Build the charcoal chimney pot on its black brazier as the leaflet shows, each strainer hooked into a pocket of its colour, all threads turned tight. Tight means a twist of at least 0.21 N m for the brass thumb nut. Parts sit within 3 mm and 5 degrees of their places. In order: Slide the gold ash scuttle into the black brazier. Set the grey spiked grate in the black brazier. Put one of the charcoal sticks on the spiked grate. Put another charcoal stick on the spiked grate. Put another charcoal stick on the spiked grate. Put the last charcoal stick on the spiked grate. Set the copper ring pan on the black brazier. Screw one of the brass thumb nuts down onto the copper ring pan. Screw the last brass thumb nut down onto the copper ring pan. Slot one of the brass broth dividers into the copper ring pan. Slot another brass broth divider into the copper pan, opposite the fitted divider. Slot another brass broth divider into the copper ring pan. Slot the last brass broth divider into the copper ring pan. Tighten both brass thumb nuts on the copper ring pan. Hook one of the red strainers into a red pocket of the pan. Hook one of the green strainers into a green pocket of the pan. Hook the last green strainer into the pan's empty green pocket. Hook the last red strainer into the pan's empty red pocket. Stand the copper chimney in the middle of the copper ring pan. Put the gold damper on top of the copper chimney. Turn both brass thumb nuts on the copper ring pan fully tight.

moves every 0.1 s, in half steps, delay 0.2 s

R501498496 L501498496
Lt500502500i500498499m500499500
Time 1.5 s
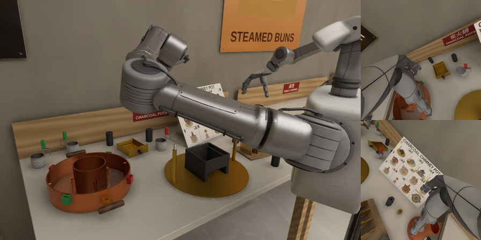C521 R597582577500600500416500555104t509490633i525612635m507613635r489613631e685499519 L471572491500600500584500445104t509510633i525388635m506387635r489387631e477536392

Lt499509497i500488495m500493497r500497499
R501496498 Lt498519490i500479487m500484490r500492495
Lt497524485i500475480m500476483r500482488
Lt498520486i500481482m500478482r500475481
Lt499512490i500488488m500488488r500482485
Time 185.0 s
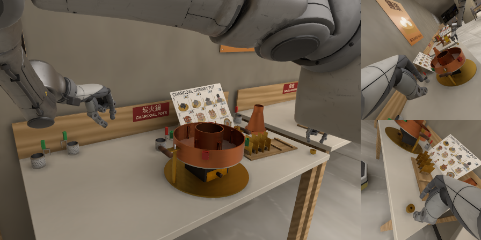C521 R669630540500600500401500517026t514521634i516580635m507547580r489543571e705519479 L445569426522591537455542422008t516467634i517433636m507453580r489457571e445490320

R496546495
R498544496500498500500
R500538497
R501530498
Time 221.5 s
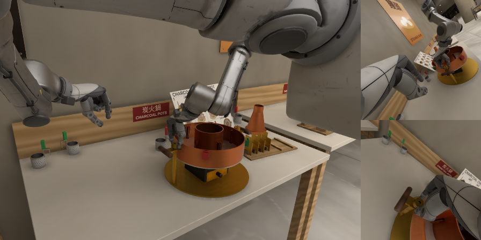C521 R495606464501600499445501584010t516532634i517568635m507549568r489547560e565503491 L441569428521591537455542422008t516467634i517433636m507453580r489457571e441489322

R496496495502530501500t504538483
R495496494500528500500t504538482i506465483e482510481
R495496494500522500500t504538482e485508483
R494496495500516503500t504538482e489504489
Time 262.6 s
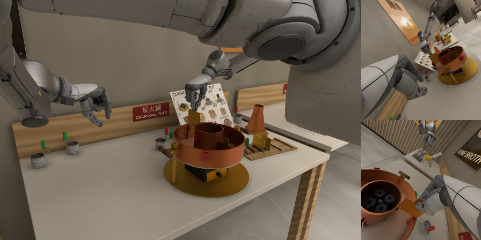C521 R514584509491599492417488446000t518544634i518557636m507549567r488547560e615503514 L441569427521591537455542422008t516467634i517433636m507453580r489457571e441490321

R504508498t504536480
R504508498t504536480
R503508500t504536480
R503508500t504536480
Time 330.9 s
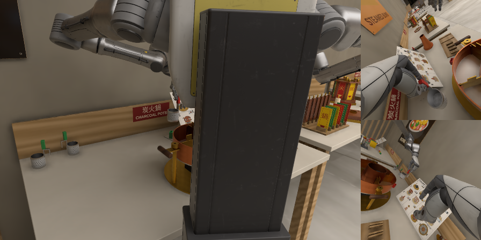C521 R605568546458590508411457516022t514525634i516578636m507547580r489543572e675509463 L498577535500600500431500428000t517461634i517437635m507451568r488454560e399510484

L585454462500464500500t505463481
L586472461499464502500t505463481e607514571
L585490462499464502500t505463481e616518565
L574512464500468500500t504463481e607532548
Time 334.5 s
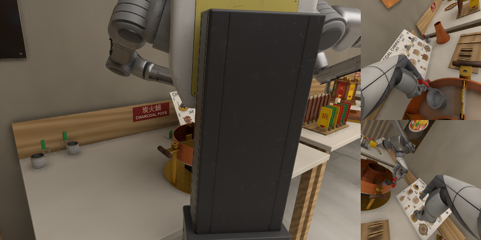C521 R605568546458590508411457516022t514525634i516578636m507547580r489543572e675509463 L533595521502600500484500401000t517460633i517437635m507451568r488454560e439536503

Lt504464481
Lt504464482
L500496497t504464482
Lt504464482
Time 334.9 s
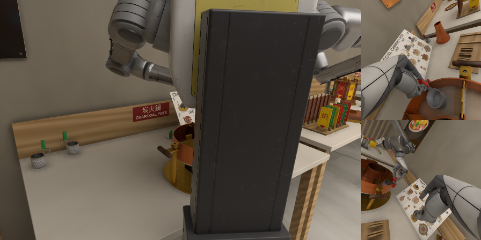C521 R605568546458590508411457516022t514525634i516578636m507547580r489543572e675509463 L533595521502600500484500401000t517460633i517437635m507451568r488454560e439536503

Lt504464481
Lt504464481
Lt504464481
L498498499t504464482
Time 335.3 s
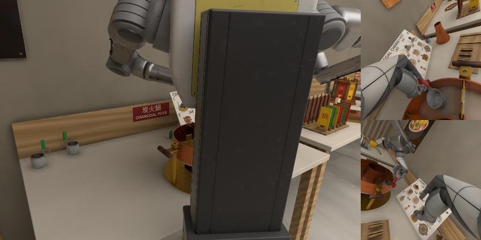C521 R605568546458590508411457516022t514525634i516578636m507547580r489543572e675509463 L534595521502600500484500401000t517460633i517437635m507451568r488454560e439536503

L498500499t502477491i504523490
L498502499t500496499i500504499
L498504496t500501500i499500500
Li495499500
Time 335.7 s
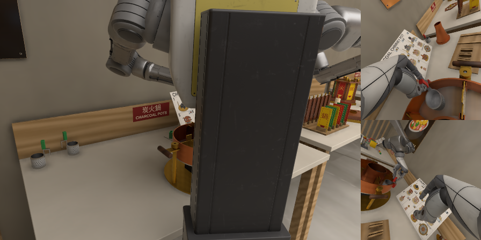C521 R605568546458590508411457516022t514525634i516578636m507547580r489543572e675509463 L534595521502600500484500401000t517460633i519437635m507451568r488454560e439536503

Lt500500499i499499499
L498498499t500500499i499499499
L498490499t500503499i499497499
L498474499t500504500i499496500
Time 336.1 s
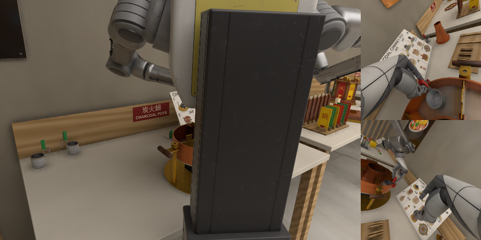C521 R605568546458590508411457516022t514525634i516578636m507547580r489543572e675509463 L534596521502600500484500401004t516463634i518435635m507451568r488454560e439536502

L498462496i499497500
L498462496t500503501i500499501m500501505r500502504
L498468499m500501504r501501506e503478510
L498478499m500501508r500500507
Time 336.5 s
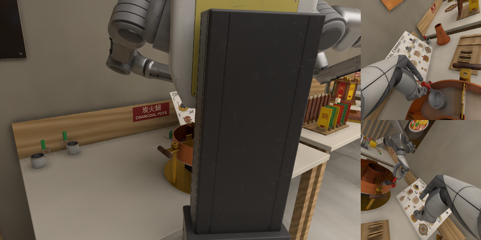C521 R605568546458590508411457516022t514525634i516578636m507547580r489543572e675509463 L534592521503600500484500401009t516466633i517431635m507451568r488454560e439534503

L498486499r500501506
L497492498r500501505
Lm499500502r501502504
Lm499500502
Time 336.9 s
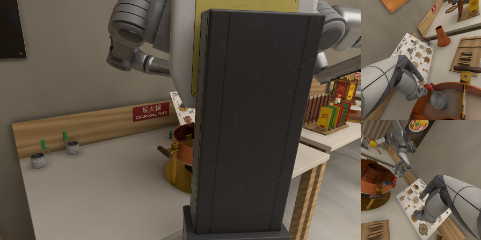C521 R605568546458590508411457516022t514525634i516578636m507547580r489543572e675509463 L534587521503600500484500401010t515468634i517431636m507453576r489455568e439531505

Lm500500502
Lm500500502
Lm500500502
L491494498t499502500i499497499m500500502
L469486501500504500500
L441482505500510500500i499497500
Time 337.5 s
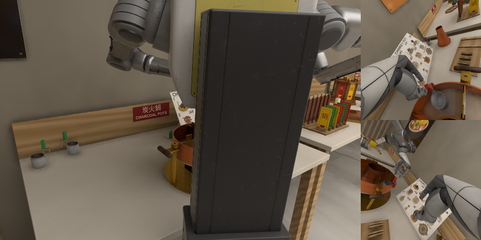C521 R605568546458590508411457516022t514525634i516578636m507547580r489543572e675509463 L534586521502600500484500401010t515468634i517431636m507453579r490457571e439531505

L413486508500514500500t500501500e404458471
L393492510500516500500t500501500e386454454
L387496511500518500500e381454441
L386498510500518500500e386456429
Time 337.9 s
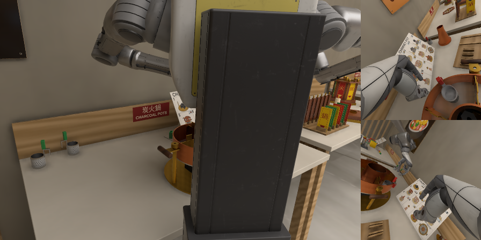C521 R605568546458590508411457516022t514525634i516578636m507547580r489543572e675509463 L523584522502600500478500402013t515470634i516428635m507453580r490457571e426526501

L387498508500518500500e395450423
L385498507500518500500e403446417
L384500506500518500500e415446414
L385500504500518500500e427440415
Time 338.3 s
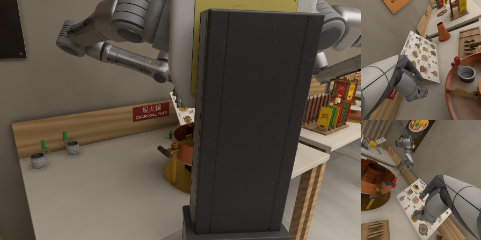C521 R605568546458590508411457516022t514525634i516578636m507547580r489543572e675509463 L496583525502600500463500407014t515471634i516428636m507453580r490457571e402516486

L385500501500518500500
L386498497500516500500
L385498494500516500500
L387498493500518500500
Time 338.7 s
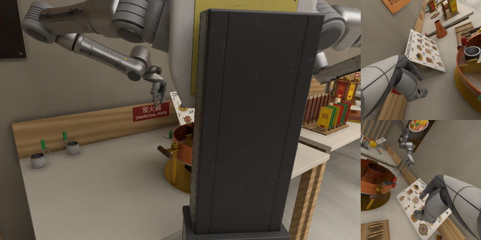C521 R605568546458590508411457516022t514525634i516578636m507547580r489543572e675509463 L475584526502600500452500412014t515471634i516428636m507453580r490457571e385504468

L387498488500518500500
L388498484500518500500e490434451
L388500481499518502500e499428466
L400500483499516502500e505426481
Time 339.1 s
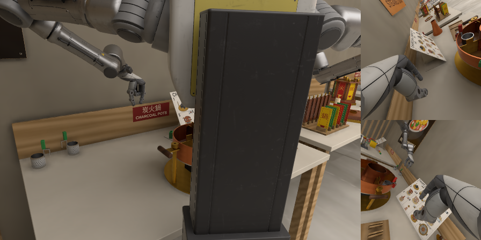C521 R605568546458590508411457516022t514525634i516578636m507547580r489543572e675509463 L447583524501600500440501420014t515471634i516428636m507453580r490457571e378492451

L427500483500512500500e511442499
L448498485500508500500e514450508
L460500486499508502500e523444528
L456500491499506504500e519458525
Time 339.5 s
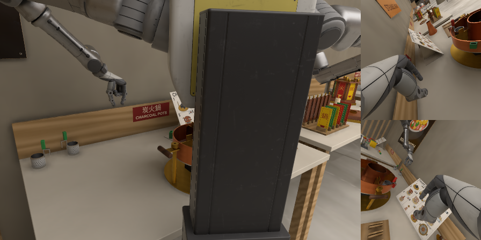C521 R605568546458590508411457516022t514525634i516578636m507547580r489543572e675509464 L430584521502600500433501426014t515471634i516428636m507453580r490457571e378477444

L449500488499508504500e497496488
L430500473496514502500e478532450
L410498463497518500500e477536442
L398496459498520499500e484524452
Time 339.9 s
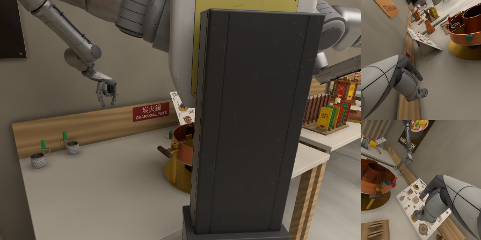C521 R605568546458590508411457516022t514525634i516578636m507547580r489543572e675509464 L419584519500600501430501429014t515471634i516428636m507453580r490457571e379471444

L397498460498520499500
L398498459498520499500
L399500457499520502500
L399502454499518502500
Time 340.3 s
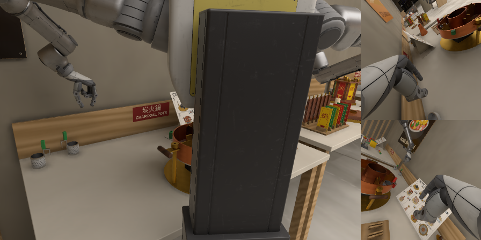C521 R605568546458590508411457516022t514525634i516578636m507547580r489543572e675509464 L396584510501600500420501440014t515471634i516428636m507453580r490457571e376476433

L397508453497518500500
L398520451499520502500e498522522
L404534453499520502500
L414552458499518502500e496556535
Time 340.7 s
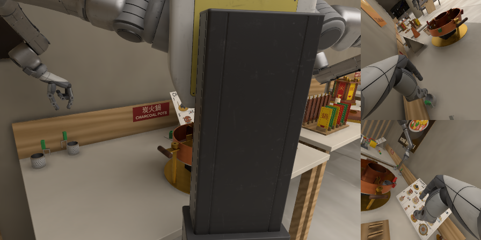C521 R605568546458590508411457516022t514525634i516578636m507547580r489543572e675509464 L374585501501600500413501451014t515471634i516428636m507453580r490457571e375479430

L430568463499518502500e495576532
L454574474499514502500e499578527
L477566484499510502500e501570518
L493546492e499548512
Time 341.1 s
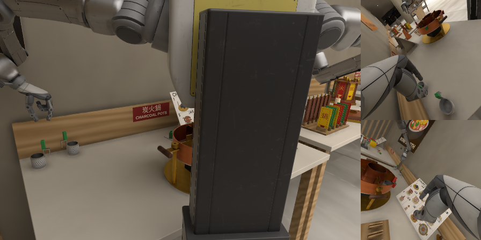C521 R605568546458590508411457516022t514525634i516578636m507547580r489543572e675509464 L357597493501600500407501463014t515471634i516428636m507453580r490457571e374490436

Re499502502 L501526496e501530506
L501510498e502516501
L503504500e500510500
hold
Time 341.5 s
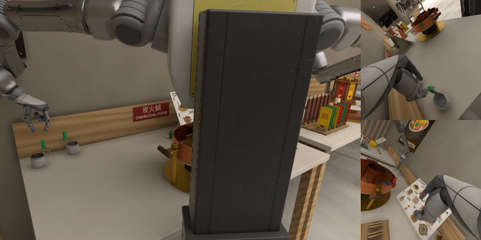C521 R605568546458590508411457516022t514525634i516578636m507547580r489543572e675509464 L355606492500600500406500466014t515471634i516428636m507453580r490457571e374500438

hold
hold
hold
hold
hold
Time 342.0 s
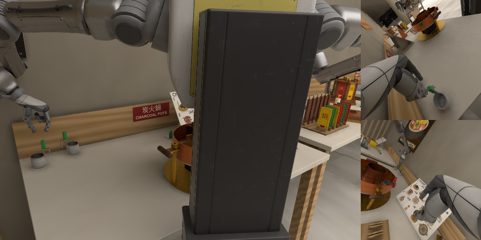C521 R605568546458590508411457516022t514525634i516578636m507547580r489543572e675509464 L355606492500600500406500466014t515471634i516428636m507453580r490457571e374501437

hold
L504498498
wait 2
L501502498
L502520501
L500542503501502498500e506550512
